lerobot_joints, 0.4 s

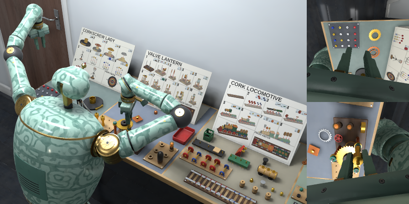R joints 129 41 -83 130 -103 118 -59, 380 -142 176, -1 0 -100, -94 -35 1, 21. L joints 151 57 -116 48 163 -154 -53, 515 579 285, -1 0 -100, 97 -26 -1, 28. Torso joints 169. Base. Camera -682 -954 1299, 67 43 -60, 55 -84 2
{"right_j1.pos": 129.0, "right_j2.pos": 41.4, "right_j3.pos": -82.8, "right_j4.pos": 129.8, "right_j5.pos": -102.9, "right_j6.pos": 118.1, "right_j7.pos": -59.2, "right_grip.pos": 19, "left_j1.pos": 151.5, "left_j2.pos": 57.3, "left_j3.pos": -115.8, "left_j4.pos": 47.6, "left_j5.pos": 163.0, "left_j6.pos": -153.8, "left_j7.pos": -53.4, "left_grip.pos": 25, "t1.pos": 169.1, "forward.pos": 0.0, "left.pos": 0.0, "turn_left.pos": 0.0}

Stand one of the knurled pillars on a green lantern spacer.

{"right_j1.pos": 125.4, "right_j2.pos": 41.2, "right_j3.pos": -79.2, "right_j4.pos": 130.0, "right_j5.pos": -106.5, "right_j6.pos": 121.8, "right_j7.pos": -5.0, "right_grip.pos": 0, "left_j1.pos": 151.4, "left_j2.pos": 57.2, "left_j3.pos": -115.8, "left_j4.pos": 47.4, "left_j5.pos": 163.0, "left_j6.pos": -153.8, "left_j7.pos": -53.5, "left_grip.pos": 25, "t1.pos": 168.9, "forward.pos": 0.1, "left.pos": 0.0, "turn_left.pos": 0.0}
